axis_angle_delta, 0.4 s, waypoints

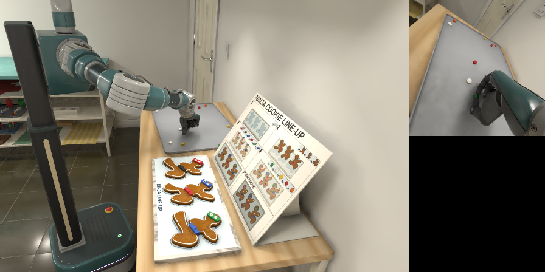R 441 -254 8, 0 0 -100, 67 74 0, 2, tips 18 34 106, 19 57 108, 7 44 67, -10 40 59, -21 40 54. Base. Camera -67 -1187 554, 48 74 -46, 85 -52 5

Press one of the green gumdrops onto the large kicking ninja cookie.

position: -2.9 -2.9 4.0; gripper: 0.0; thumb: 0.0 0.2 -0.1; index: 0.1 -0.4 -0.2; middle: 0.0 0.1 -0.3; ring: 0.0 0.0 -0.1; little: 0.0 0.1 -0.1
base: 0.0 -0.1 0.0
